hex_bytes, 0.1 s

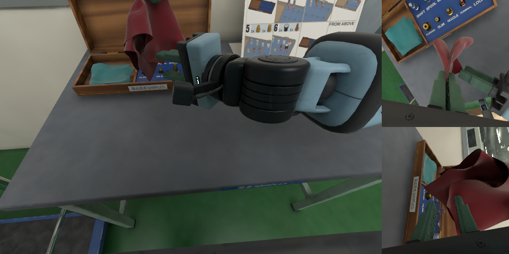R -49 186 297, -72 25 64, -19 -97 16, 30. L -62 76 335, -20 97 16, 77 26 -58, 3. Base. Head -4 53. Camera 354, 0 80 60, 100 0 0

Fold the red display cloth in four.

7F67F8848800800800BAB800800800800800800FFF800800800800800
